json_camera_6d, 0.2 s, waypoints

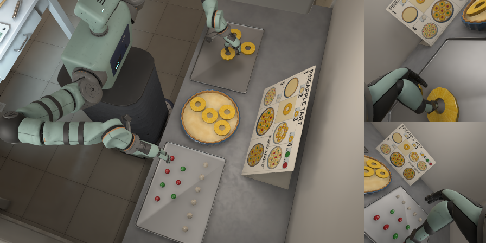R -96 118 1075, 9 39 92, 94 26 -20, 81, tips 13 -10 103, 20 89 104, 5 90 105. L 241 -332 1482, 9 38 92, -90 -37 24, 23, tips 13 -14 104, 13 -64 105, 5 -36 62. Base. Camera 1293, -9 -38 -92
{"right": {"position": [-0.096, 0.118, 1.075], "rotation": [0.315, -0.886, 0.341, 0.945, 0.258, -0.204], "gripper": 0.081, "thumb": [0.013, -0.010, 0.103], "index": [0.020, 0.089, 0.104], "middle": [0.005, 0.090, 0.105]}, "left": {"position": [0.241, -0.332, 1.482], "rotation": [-0.430, 0.848, -0.311, -0.898, -0.366, 0.245], "gripper": 0.023, "thumb": [0.013, -0.014, 0.104], "index": [0.013, -0.064, 0.105], "middle": [0.005, -0.036, 0.062]}, "base": [0.000, 0.000, 0.000]}

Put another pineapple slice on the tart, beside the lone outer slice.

{"right": {"position": [-0.096, 0.117, 1.075], "rotation": [0.315, -0.886, 0.339, 0.945, 0.258, -0.203], "gripper": 0.081, "thumb": [0.013, -0.010, 0.103], "index": [0.020, 0.089, 0.104], "middle": [0.006, 0.090, 0.105]}, "left": {"position": [0.245, -0.325, 1.499], "rotation": [-0.420, 0.852, -0.312, -0.903, -0.356, 0.242], "gripper": 0.015, "thumb": [0.013, -0.021, 0.105], "index": [0.013, -0.058, 0.105], "middle": [0.005, -0.036, 0.062]}, "base": [0.001, 0.001, 0.000]}
